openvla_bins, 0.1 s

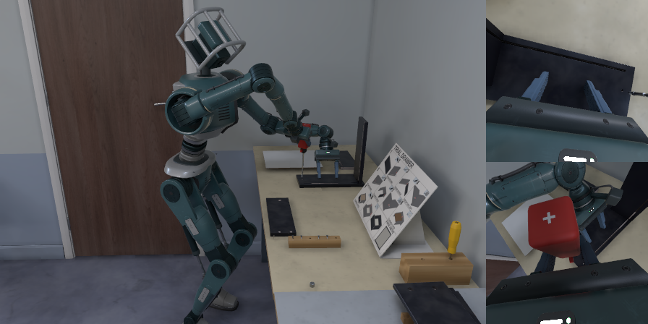R 273 -88 1942, 39 42 82, 84 20 -50, 42. L 397 64 2018, 2 99 -17, -100 2 -2, 69. Base. Camera 829, -1 -93 -36

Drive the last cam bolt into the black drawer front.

128 128 128 128 128 128 74 128 128 128 128 128 128 161 128 128 128
